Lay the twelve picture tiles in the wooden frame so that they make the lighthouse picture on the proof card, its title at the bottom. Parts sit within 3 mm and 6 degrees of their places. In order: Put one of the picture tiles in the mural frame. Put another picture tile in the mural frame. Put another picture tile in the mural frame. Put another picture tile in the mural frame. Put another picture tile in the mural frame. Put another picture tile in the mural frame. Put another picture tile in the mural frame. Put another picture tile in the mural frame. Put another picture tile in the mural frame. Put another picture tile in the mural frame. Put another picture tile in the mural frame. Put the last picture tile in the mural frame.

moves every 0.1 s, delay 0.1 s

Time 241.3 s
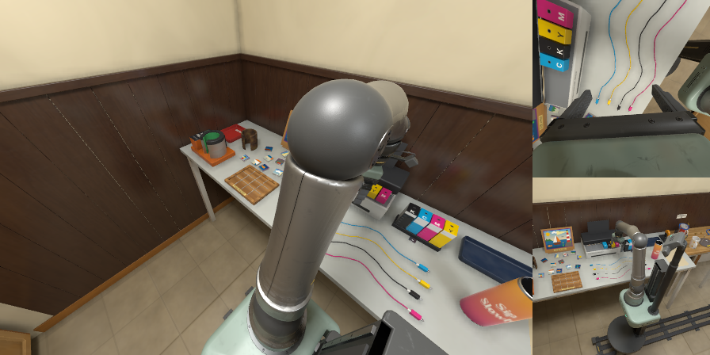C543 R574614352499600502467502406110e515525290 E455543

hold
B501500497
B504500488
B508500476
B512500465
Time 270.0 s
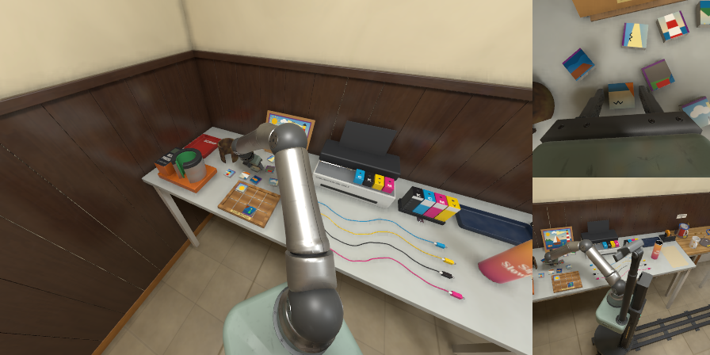C545 R484668435527587542584500446063e512569347 E479545

hold
R499500500500500500475
hold
R500500500
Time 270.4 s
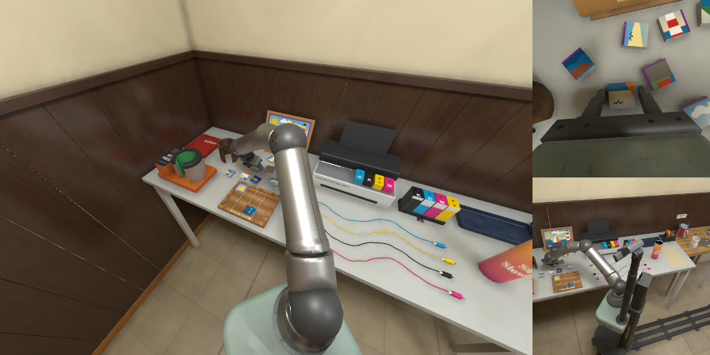C545 R484668435527587542584500446060e512569347 E479545

hold
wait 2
R500490498500496500500
R500481494500490500500
R499476487500479500500
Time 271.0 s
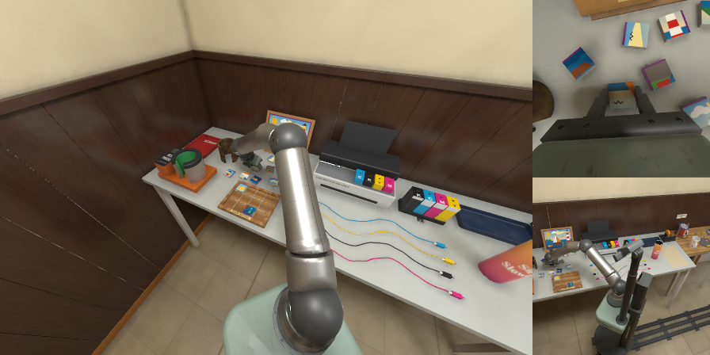C545 R484667434526587542586500448047e512568346 E479545

R499478481500469500500
R498482476499464501500e537472479
R498487475499463500500e541480482
R498491477500464500500e541488485
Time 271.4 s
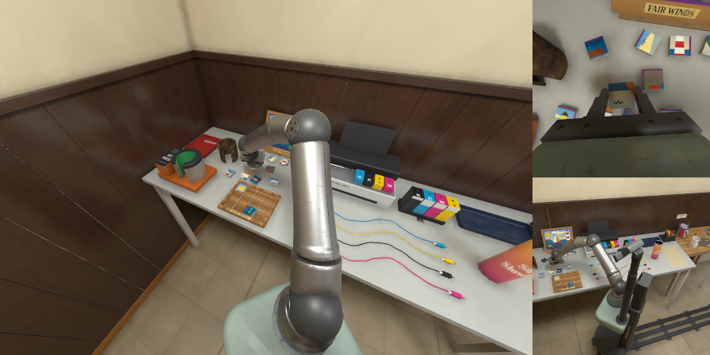C545 R483657427506587549599500488047e524555338 E479545

R497493477500465501500e544496489
R498495478499467501500e548505493
R499497479499468500500e551514497
R498498479500468500500e554523500
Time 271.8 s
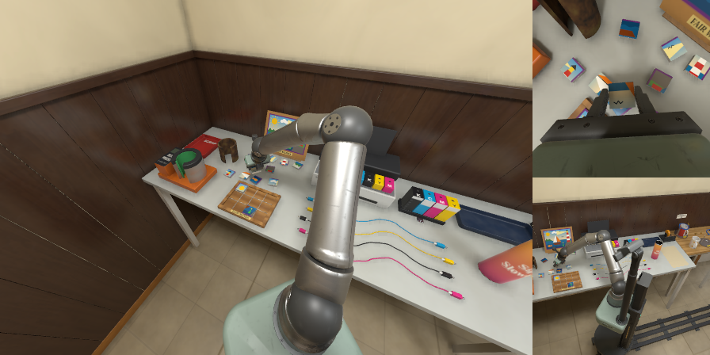C545 R482654416480587545591500541047e542552332 E479545

R499498478500468501500
R500498477500468501500
R499498477500467500500
R499499476500465500500
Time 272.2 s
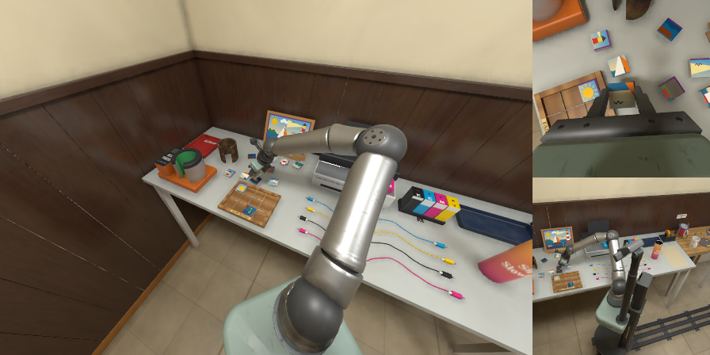C545 R482653406461587530561500579047e565564332 E479545

R500500475500464500500e530546507
R500501474500463500500
R500502474499463500500
R500503473499462500500
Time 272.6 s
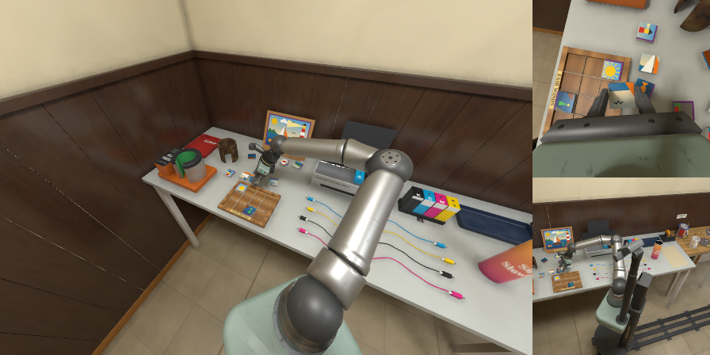C545 R481653395451587506511500599047e578582335 E479545

R501504472500461500500e499528512
R501505472500462500500e494524513
R502507473500462500500e489519514
R502508474500462500500e486514514
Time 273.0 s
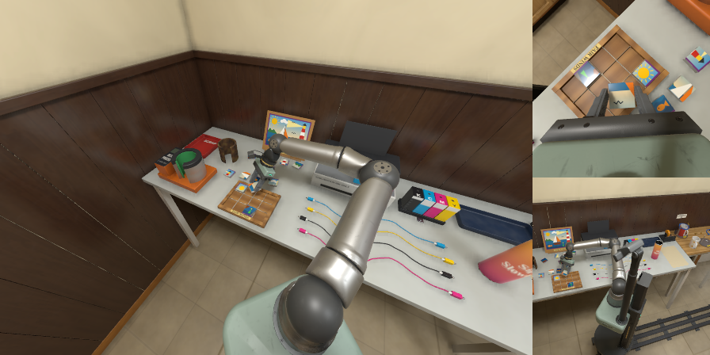C545 R482654382456587477454500589047e578595340 E479545

R502509475500465500500e486512513
R502510480500472500500e489511510
R502511486500479500500e490508508
R501509492500488500500e493504505
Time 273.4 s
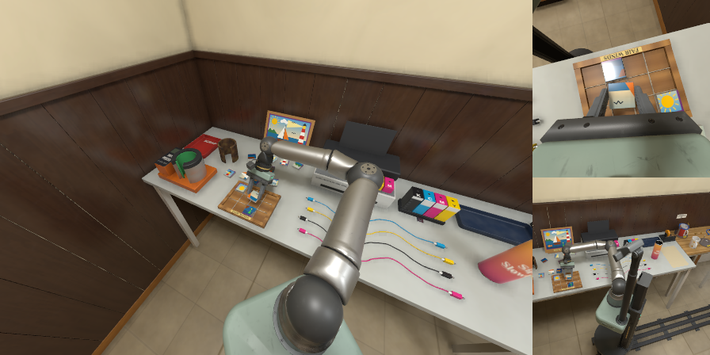C545 R483658372473587458416500554047e573601345 E479545

R500506497500495499500e498504502
R500503499
hold
hold
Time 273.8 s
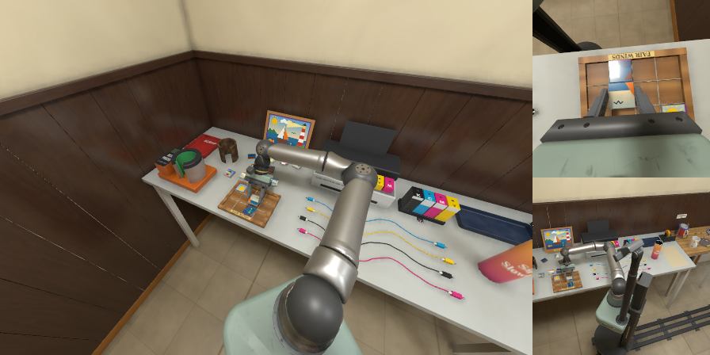C545 R483661370479587455410501543047e571603346 E479545

hold
R500502500
R500505500
R500507500
R499506500
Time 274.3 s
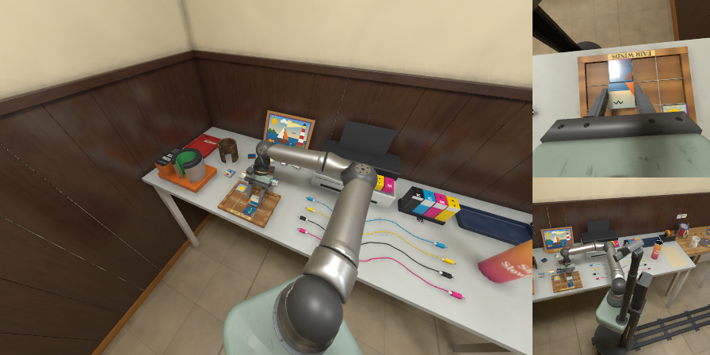C545 R483662370479587455410501544047e571603347 E479545

R499506500
R500506501
R500504500
R500502500
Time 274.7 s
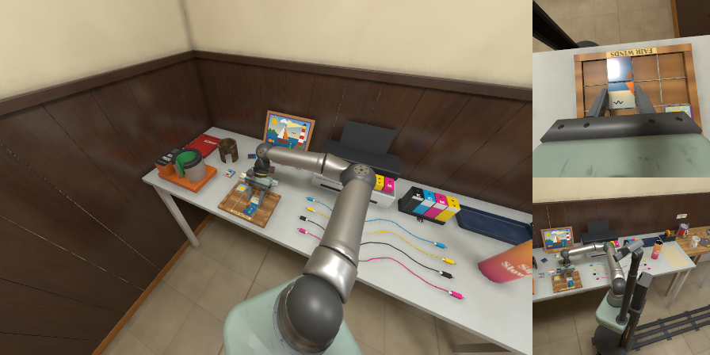C545 R483665370479587455410501544047e571604347 E479545

hold
hold
hold
R500501500500500500516
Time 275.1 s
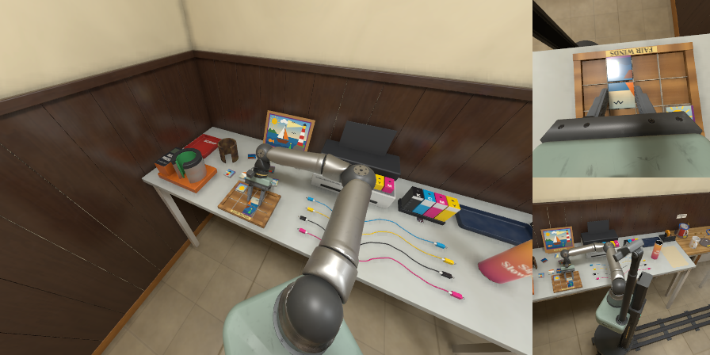C545 R483666370479587455410501544047e571605347 E479545

hold
R500500500
hold
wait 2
R502490505500503501500
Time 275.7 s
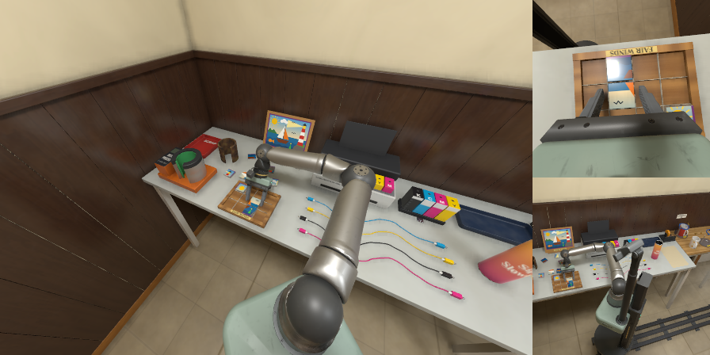C545 R483666370479587455410501544063e571605347 E479545

R503481513500508501500
R507478529499519500500
R510479544499529501500e509494493
R513483553499534502500
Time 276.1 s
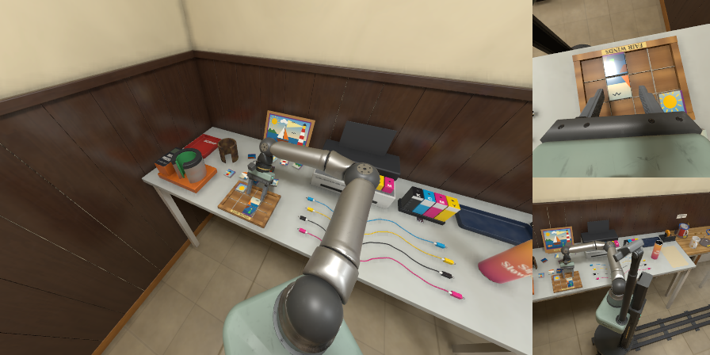C545 R484661374474587457415500552063e572601345 E479545

R513488556499536502500
R513493558499537502500
R515496559499537502500e503501498
R515498559500538503500
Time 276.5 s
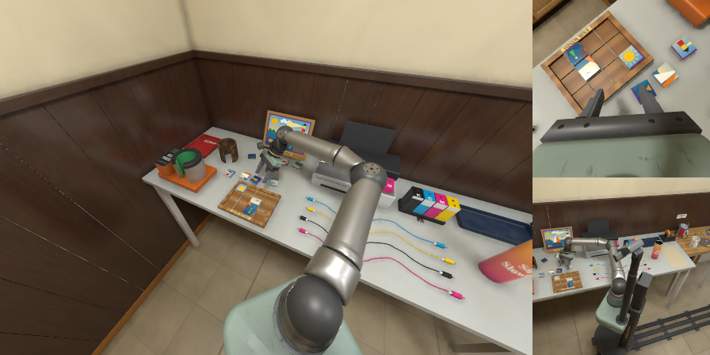C545 R490653401452585478459500591063e575599343 E479545

R515501559500538503500
R516503559501538502500
R515505559501538502500
R515506557501536502500e487496507
